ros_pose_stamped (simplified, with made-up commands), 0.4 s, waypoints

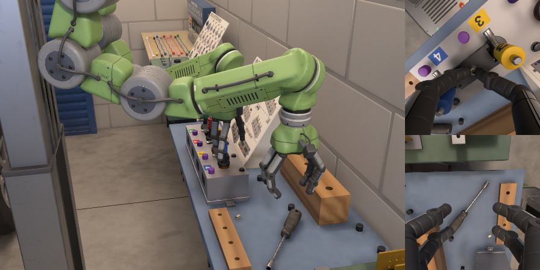R 456 -333 199, 0 1 -100, -100 0 0, 55, tips 18 -36 146, 18 35 146, -18 36 146, -18 -36 146. L 400 26 137, 0 0 -100, 64 77 0, 4, tips 19 10 147, 18 -10 147, -18 -74 147, -18 74 147. Base. Camera 131 -1096 682, 16 90 -41, 98 -18 -2
right_pose: {position: {x: 0.4560, y: -0.3329, z: 0.1986}, orientation: {x: -0.708, y: 0.706, z: 0.002, w: 0.001}}
right_gripper: {position: 0.0549}
right_thumb: {thumb_x: 0.0182, thumb_y: -0.0355, thumb_z: 0.1465}
right_index: {index_x: 0.0184, index_y: 0.0353, index_z: 0.1462}
right_middle: {middle_x: -0.0184, middle_y: 0.0358, middle_z: 0.1464}
right_ring: {ring_x: -0.0184, ring_y: -0.0359, ring_z: 0.1465}
left_pose: {position: {x: 0.3999, y: 0.0255, z: 0.1367}, orientation: {x: 0.338, y: 0.941, z: 0.000, w: 0.000}}
left_gripper: {position: 0.0037}
left_thumb: {thumb_x: 0.0185, thumb_y: 0.0100, thumb_z: 0.1467}
left_index: {index_x: 0.0184, index_y: -0.0097, index_z: 0.1470}
left_middle: {middle_x: -0.0184, middle_y: -0.0739, middle_z: 0.1466}
left_ring: {ring_x: -0.0184, ring_y: 0.0738, ring_z: 0.1466}
base: {forward: 0.0000, left: 0.0000, turn_left: 0.000}

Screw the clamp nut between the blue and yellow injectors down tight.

right_pose: {position: {x: 0.4562, y: -0.3330, z: 0.1984}, orientation: {x: -0.708, y: 0.706, z: 0.002, w: 0.001}}
right_gripper: {position: 0.0551}
right_thumb: {thumb_x: 0.0182, thumb_y: -0.0356, thumb_z: 0.1465}
right_index: {index_x: 0.0184, index_y: 0.0356, index_z: 0.1462}
right_middle: {middle_x: -0.0184, middle_y: 0.0365, middle_z: 0.1463}
right_ring: {ring_x: -0.0184, ring_y: -0.0363, ring_z: 0.1465}
left_pose: {position: {x: 0.3921, y: 0.0206, z: 0.1259}, orientation: {x: 0.554, y: 0.833, z: 0.000, w: -0.001}}
left_gripper: {position: 0.0000}
left_thumb: {thumb_x: 0.0186, thumb_y: 0.0061, thumb_z: 0.1454}
left_index: {index_x: 0.0184, index_y: -0.0076, index_z: 0.1454}
left_middle: {middle_x: -0.0184, middle_y: -0.0732, middle_z: 0.1466}
left_ring: {ring_x: -0.0184, ring_y: 0.0731, ring_z: 0.1466}
